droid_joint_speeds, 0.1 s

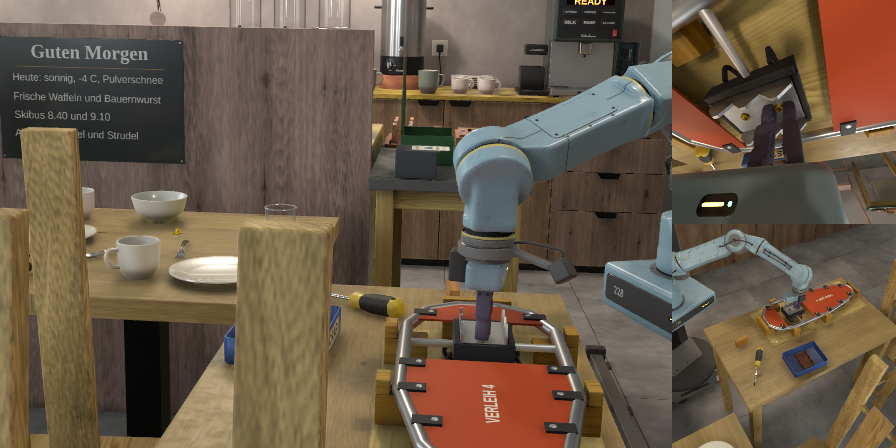R joints -52 64 -44 59 17 84 17, 619 371 74, 1 0 -100, 48 88 0, 9. Torso joints 485. Base. Camera 1077 1417 445, -25 -95 -21, -97 25 2

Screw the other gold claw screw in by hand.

[-0.12, 0.13, -0.44, 0.03, 0.37, 0.20, 1.82, 1.00, 0.000, 0.000, 0.000, 0.00]
